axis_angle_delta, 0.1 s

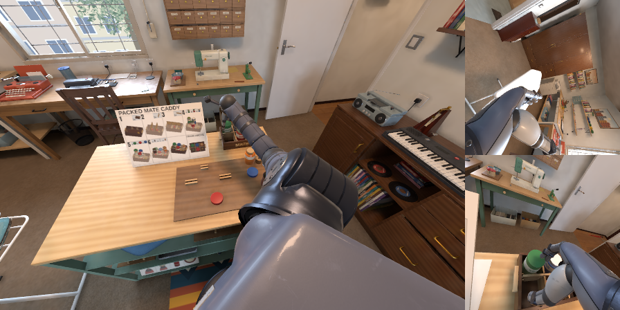R 524 -650 152, 19 4 -98, 28 -96 2, 71, tips 15 3 124, 24 90 126, 7 90 125, -10 40 66, -22 39 59. L 555 336 573, 96 -23 17, -28 -86 42, 96, tips 15 12 123, 21 -106 124, 4 -106 125, -13 -107 122, -28 -104 102. Base. Head -57 47. Camera 94 -67 675, 37 -56 -74, -83 -55 0

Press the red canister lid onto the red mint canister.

right position: -2.1 4.0 0.3; rotation: 0.08 -0.01 1.00 9.0; gripper: 7.2; thumb: 0.0 0.0 0.0; index: 0.1 0.0 0.0; middle: 0.0 -0.1 0.0; ring: 0.0 0.0 0.1; little: 0.1 -0.1 0.0
left position: 0.0 0.0 0.0
base: 0.0 0.0 0.0
